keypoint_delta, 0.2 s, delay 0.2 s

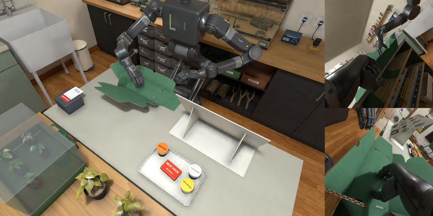R -160 843 986, 0 100 0, 75 0 -66, 45, tips 15 16 125, 21 76 126, 4 78 125, -12 77 122, -28 80 109. L 124 835 988, -64 75 -15, 76 65 2, 23, tips 15 -29 123, 21 -66 125, 4 -69 125, -12 -69 122, -27 -71 109. Base. Camera 1660, 1 75 67, 100 -1 0

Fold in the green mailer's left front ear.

R500510500496499506503500500t500501499i501508500m501501501r500500500l500499500 L487534497489493493487481491t500504502i500498501m500500501r500500500l500500500 B500500500
